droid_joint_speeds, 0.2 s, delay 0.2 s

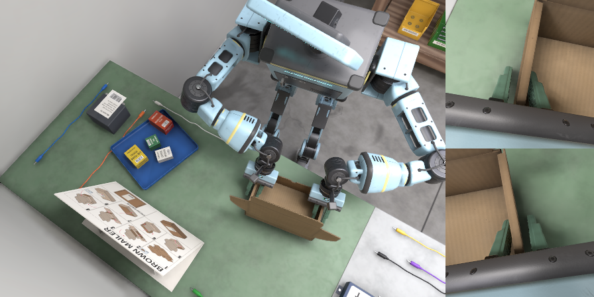R joints 125 16 -107 103 59 -78 90, 560 -42 26, 54 -8 -84, 2 -99 11, 25. L joints 108 46 -87 118 48 -83 73, 553 205 26, 55 7 -83, 1 -100 -8, 26. Torso joints 383. Base. Camera 908 50 1232, -36 -20 -91, -40 92 -5

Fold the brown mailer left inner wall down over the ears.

[0.25, 0.12, 0.11, 0.18, 0.20, 0.05, 0.04, 0.77, 0.24, 0.11, 0.22, 0.17, 0.37, -0.11, -0.09, 0.77, -0.015, 0.000, 0.000, 0.00]
